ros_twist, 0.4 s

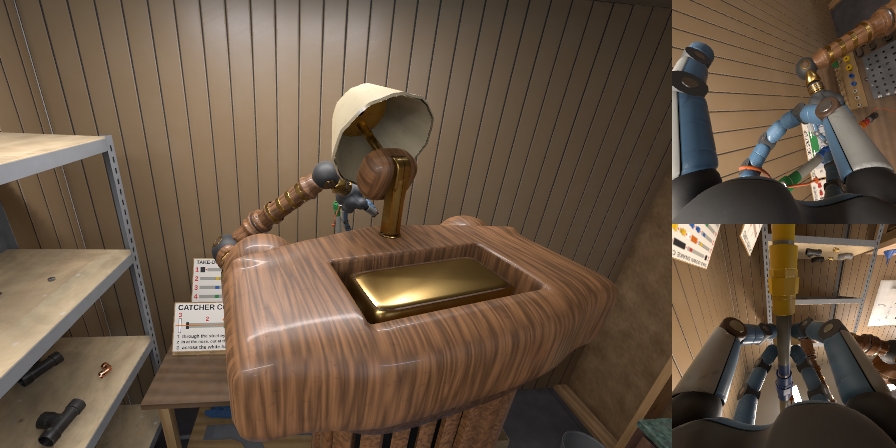R 605 -148 468, 9 98 -16, -69 18 70, 30, tips 0 -25 178, 25 0 178, 0 25 178, -24 -1 178. L 513 -205 747, 37 -76 -53, -91 -19 -36, 0, tips 0 7 163, 121 0 174, 0 -8 162, -121 0 174. Base. Camera -453 298 1127, 86 -33 -39, -33 -94 5

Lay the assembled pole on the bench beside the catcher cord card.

right_twist: {linear: {x: 0.014, y: 0.161, z: -0.033}, angular: {x: -0.34, y: 0.03, z: 0.00}}
right_gripper: {position: 0.015}
right_thumb: {thumb_x: 0.000, thumb_y: 0.000, thumb_z: 0.000}
right_index: {index_x: 0.000, index_y: 0.000, index_z: 0.000}
right_middle: {middle_x: 0.000, middle_y: 0.000, middle_z: 0.000}
right_ring: {ring_x: 0.000, ring_y: 0.000, ring_z: 0.000}
left_twist: {linear: {x: 0.043, y: 0.245, z: -0.030}, angular: {x: -0.15, y: 0.02, z: 0.06}}
left_gripper: {position: 0.000}
left_thumb: {thumb_x: 0.000, thumb_y: 0.000, thumb_z: 0.000}
left_index: {index_x: 0.000, index_y: 0.000, index_z: 0.000}
left_middle: {middle_x: 0.000, middle_y: 0.000, middle_z: 0.000}
left_ring: {ring_x: 0.000, ring_y: 0.000, ring_z: 0.000}
cmd_vel: {linear: {x: 0.000, y: 0.000}, angular: {z: 0.000}}
